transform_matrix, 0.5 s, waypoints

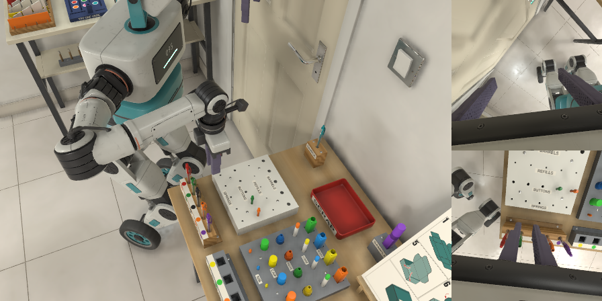R 384 -264 141, -1 0 -100, 66 -75 0, 23. L 316 307 285, 0 0 -100, 0 -100 0, 128. Base. Camera 618 -839 988, -20 59 -78, 95 33 0
right matrix: 0.754 0.657 -0.007 0.384 0.657 -0.754 -0.001 -0.264 -0.006 -0.004 -1.000 0.141; gripper: 0.023
left matrix: 1.000 0.001 0.001 0.316 0.001 -1.000 0.001 0.307 0.001 -0.001 -1.000 0.285; gripper: 0.128
base: 0.000 0.000 0.000

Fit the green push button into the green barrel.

right matrix: 0.754 0.657 -0.001 0.489 0.657 -0.754 -0.002 -0.264 -0.002 0.001 -1.000 0.111
left matrix: 1.000 0.001 0.000 0.316 0.001 -1.000 0.000 0.306 0.000 0.000 -1.000 0.285
